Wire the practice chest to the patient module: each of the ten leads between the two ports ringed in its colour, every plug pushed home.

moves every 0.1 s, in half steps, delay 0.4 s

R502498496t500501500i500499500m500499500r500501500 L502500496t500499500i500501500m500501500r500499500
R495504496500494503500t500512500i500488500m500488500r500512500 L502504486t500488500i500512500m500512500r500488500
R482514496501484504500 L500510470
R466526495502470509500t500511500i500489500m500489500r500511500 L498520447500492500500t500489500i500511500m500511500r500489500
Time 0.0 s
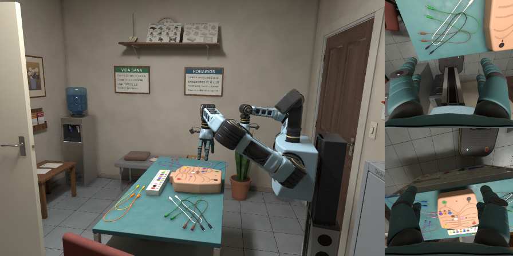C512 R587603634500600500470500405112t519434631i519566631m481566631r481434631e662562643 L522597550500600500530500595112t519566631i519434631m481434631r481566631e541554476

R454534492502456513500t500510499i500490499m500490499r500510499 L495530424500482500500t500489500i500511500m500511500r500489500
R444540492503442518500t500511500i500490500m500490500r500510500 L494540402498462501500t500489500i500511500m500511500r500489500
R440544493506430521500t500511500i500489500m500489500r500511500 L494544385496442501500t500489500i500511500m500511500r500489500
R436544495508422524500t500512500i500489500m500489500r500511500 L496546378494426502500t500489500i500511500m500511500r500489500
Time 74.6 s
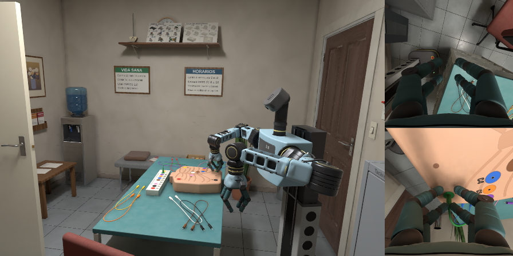C512 R546652650512595528411498545018t518483631i519517631m481508629r481492629e594593688 L548626472501600490401500487023t519519631i519480631m481480631r481519631e610579436

R502522506
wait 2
Rt500497500i500503500m500514502r500486502 L486506511502510503500
Rm500516502r500483502 L470516517506522505500
Rm500518503r500481503 L455526523509536508500
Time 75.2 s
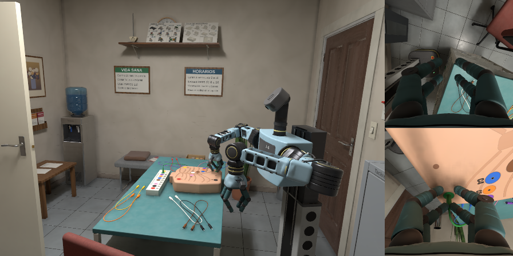C512 R546652649512595528411498545018t518483631i519517631m481508629r481492629e593593688 L548626472501600490401500487023t519519631i519480631m481480631r481519631e609579436

R501508504m500511502r500489502 L446532525511548514500
R499488496m500501500r500499500 L443538527513560520500
R497470490500496500500t500503499i500495498m500492498r500508498 L437540529515570526500
R496452485498484497500t500509497i500485495m500482495r500518495 L434540532513576530500
R500446483495470494500t500515494i500477490m500475490r500525490 L434540532511578534500
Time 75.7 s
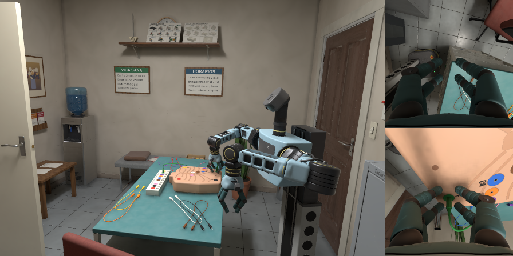C512 R546654650512596527411499545022t518480631i519519631m481521631r481479631e594594688 L543628474498600493400498498023t519519631i519480631m481480631r481519631e608579436

R502448483492450489500t500497501i500505501m500502501r500498501 L438538531507576537500
R505452486489434486500i500512504 L442536533503570538500e487508502
R500462490487424482500r500487505 L448534531501560534500e485500504
R494470492487420482500 L452530529500550530500e481500504
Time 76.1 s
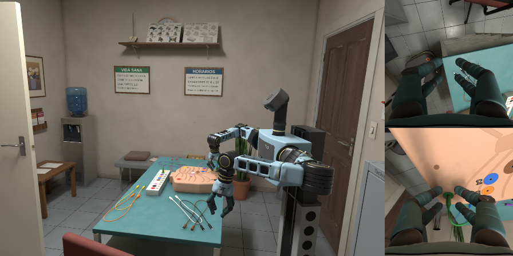C512 R545650649512596526409500542016t518483630i519515630m481518630r481482630e593593688 L532635480484599505408484536023t519519631i519480631m481480631r481519631e605580436

R488476497488418481500 L458526524499540526500
R484480499490418483500 L466520521500530520500
R484484502488418484500 L480512513500518513500
R484486502489418486500
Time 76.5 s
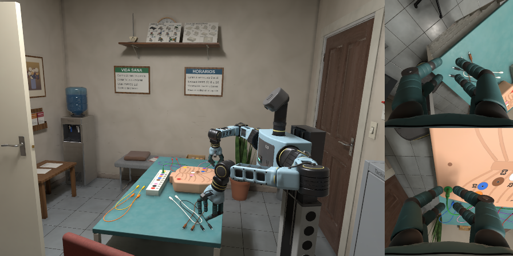C512 R546641646510597524401508507019t518481630i519517630m481517630r481483630e593592688 L520642486469594518437466570023t519519631i519480631m481480631r481519631e602581437

R484486505489418486500
R484486505490418487500
R482486506490418487500 L502500499
R480486507490416487500
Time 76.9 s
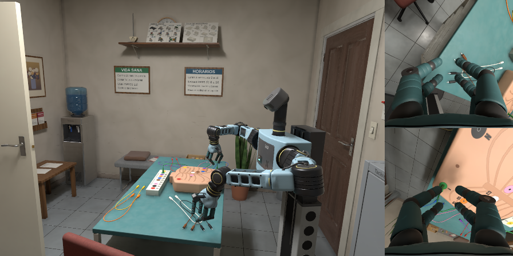C512 R543638645509597522409517463023t518480631i519519631m481520631r481481631e592591688 L514646490463590524456461581023t519519631i519480631m481480631r481519631e598582438

R480486507490416487500
R480484507492416489500
R484482505492416489500
R488478501493416490500
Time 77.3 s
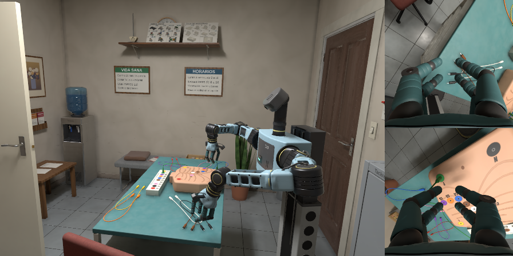C512 R539635646507598519445520419023t518480631i519519631m481520631r481481631e591590687 L513646490462589524458460582023t519519631i519480631m481480631r481519631e598582438

R494482495493416490500
R494486489493416490500
R495490484494416492500
R493492480494416492500
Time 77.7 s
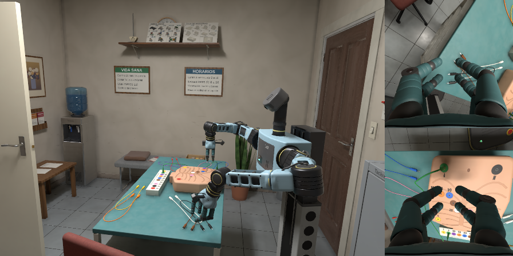C512 R535632647505599516495516402023t518480631i519519631m481520631r481481631e590590687 L513646490462589524458460582023t519519631i519480631m481480631r481519631e598582438

R492494479494416492500
R490496477494416492500
R490498473495416494500
R488498471494418495500
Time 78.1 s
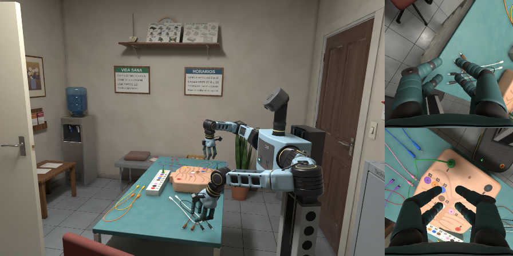C512 R534630646504599514540512409023t518480631i519519631m481520631r481481631e589589687 L513646490462589524458460582023t519519631i519480631m481480631r481519631e598582438

R489498468495420496500e480484493 Le500500503
R489498468496426495500
R492498469498434497500
R493500470498446497500
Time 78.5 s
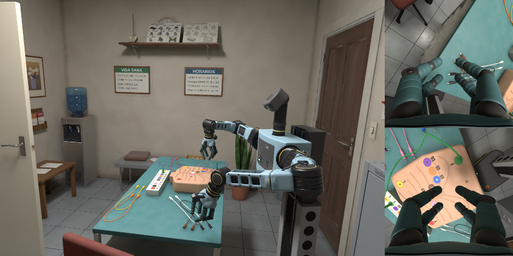C512 R532629642501599512584505446023t518480631i519520631m481520631r481481631e586588686 L513646490462589524458460582023t519519631i519480631m481480631r481519631e598582438

R494500475496456498500
R496498481497468500500
R499498488498480501500
R501498494500492500500
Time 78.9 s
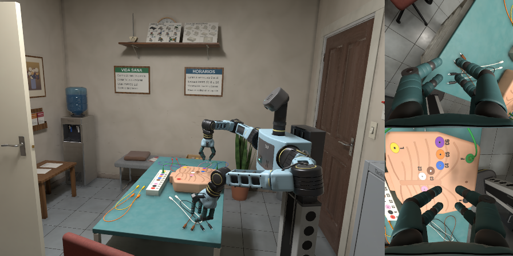C512 R529629636500600509599501490023t518480631i519520631m481520631r481481631e582585685 L513646490462589524458460582023t519519631i519480631m481480631r481519631e598582438

hold
hold
R503500500
B500499499
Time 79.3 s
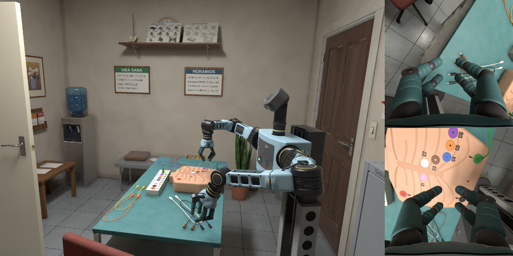C512 R528629632499600508599500512023t518480631i519520631m481520631r481481631e580584684 L513646490462589524458460582023t519519631i519480631m481480631r481519631e598582438

B499492490
B497479474
B495466456
B493456443
